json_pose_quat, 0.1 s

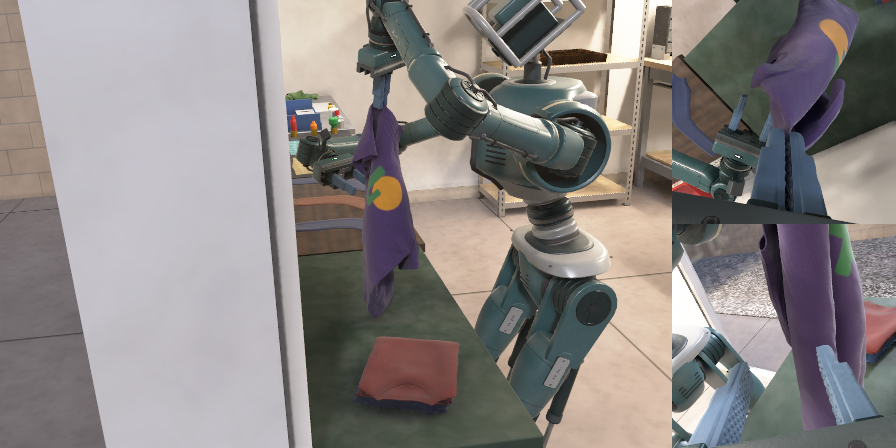R 408 -80 1076, -50 83 -26, 86 51 0, 50. L 382 57 1298, 6 -26 -96, 78 61 -12, 2. Base. Camera 654 1480 1555, -11 -93 -34, -99 13 -5
{"right": {"position": [0.408, -0.080, 1.076], "rotation": [0.529, -0.394, -0.690, -0.299], "gripper": 0.050}, "left": {"position": [0.382, 0.057, 1.298], "rotation": [0.082, 0.429, 0.893, -0.106], "gripper": 0.002}, "base": [0.000, 0.000, 0.000]}

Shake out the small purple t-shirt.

{"left": {"position": [0.382, 0.057, 1.299], "gripper": 0.000}}
